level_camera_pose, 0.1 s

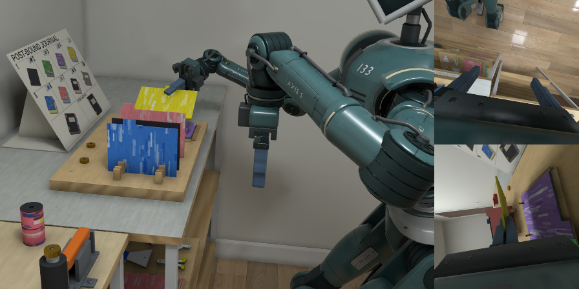R -119 449 1517, -58 33 -75, 3 93 38, 2. L 99 385 871, 1 100 2, -12 2 -99, 110. Base. Camera 586, 2 37 93, 100 -5 0
R470612629442533425503593538002 L525596468501600502488502401110 B500500500

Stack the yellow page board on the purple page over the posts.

R470618631442523422502596527000
